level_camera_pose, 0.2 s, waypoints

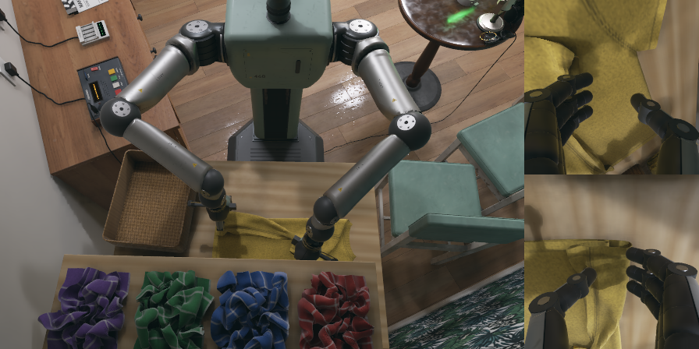R -167 1210 341, 0 100 3, 2 -3 100, 35, tips 0 -27 145, 23 25 147, 0 25 146, -23 25 146. L 87 1192 165, -20 93 -31, -51 -37 -78, 45, tips 0 32 145, 23 -30 146, 0 -31 147, -23 -30 147. Base. Camera 2008, -2 93 38, 100 3 0
R458802335500600503502497600035t500500500i500500500m500500500r500500500 L522798291480593469449463422045t500500500i500500500m500500500r500500500 B500500500

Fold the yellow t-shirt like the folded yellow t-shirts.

R458803335500600503502497600035t500500499i500501500 L523798293482594470451465420046
